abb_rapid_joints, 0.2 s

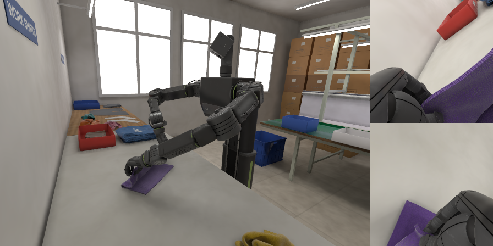R joints 76 45 -103 115 83 -61 -43, 383 -125 97, 13 -32 -94, -36 87 -34, 0, tips 13 35 104, 15 46 106, 3 43 105, -11 39 103, -23 40 92. L joints 75 28 -112 77 -43 4 123, 583 11 79, 18 -29 -94, -50 79 -34, 0, tips 14 -35 103, 17 -47 105, 3 -48 104, -10 -43 102, -23 -45 92. Torso joints 792. Base. Camera 761 780 514, -49 -84 -24, -87 50 3
T_ROB_R: MoveAbsJ [76.1,44.7,-103.2,114.6,82.7,-60.9,-43.3], vmax, fine, tool0;
T_ROB_R: g_MoveTo 0.0;
T_ROB_R: Set_thumb [13.3,35.4,103.8];
T_ROB_R: Set_index [15.3,46.3,105.9];
T_ROB_R: Set_middle [3.2,43.0,105.0];
T_ROB_R: Set_ring [-10.6,38.6,102.6];
T_ROB_R: Set_little [-23.2,39.9,92.0];
T_ROB_L: MoveAbsJ [74.8,27.8,-112.0,77.0,-43.0,3.6,122.9], vmax, fine, tool0;
T_ROB_L: g_MoveTo 0.0;
T_ROB_L: Set_thumb [14.4,-35.0,103.1];
T_ROB_L: Set_index [17.0,-47.4,104.6];
T_ROB_L: Set_middle [3.1,-47.7,103.7];
T_ROB_L: Set_ring [-10.5,-43.4,102.2];
T_ROB_L: Set_little [-23.3,-45.1,91.6];
Set_torso [791.6];
Set_base [0.0,0.0,0.0];

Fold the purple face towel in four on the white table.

T_ROB_R: MoveAbsJ [75.3,38.6,-106.5,115.3,73.2,-64.2,-33.9], vmax, fine, tool0;
T_ROB_R: Set_thumb [15.2,53.0,94.9];
T_ROB_R: Set_index [16.3,32.0,99.9];
T_ROB_R: Set_middle [3.4,37.8,102.3];
T_ROB_R: Set_ring [-10.6,39.1,102.6];
T_ROB_R: Set_little [-22.9,40.1,91.9];
T_ROB_L: MoveAbsJ [57.1,33.3,-90.4,77.7,-47.4,6.8,110.2], vmax, fine, tool0;
T_ROB_L: Set_thumb [14.9,-50.3,95.9];
T_ROB_L: Set_index [16.6,-38.2,101.3];
T_ROB_L: Set_middle [3.5,-45.1,103.1];
T_ROB_L: Set_ring [-10.5,-44.0,102.2];
T_ROB_L: Set_little [-23.2,-45.4,91.6];
Set_base [-0.1,0.0,0.0];
